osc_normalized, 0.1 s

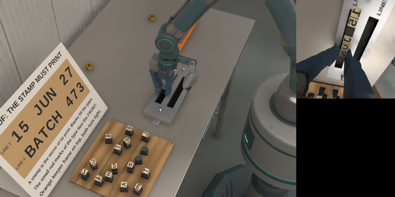R 472 -74 39, -1 1 -100, -95 33 1, 17. Base. Camera 446 913 1129, 6 -65 -76, -100 -10 0

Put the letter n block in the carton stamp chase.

[0.000, -0.001, 0.002, 0.000, 0.000, 0.000, 0.40, 0.000, 0.000, 0.000]
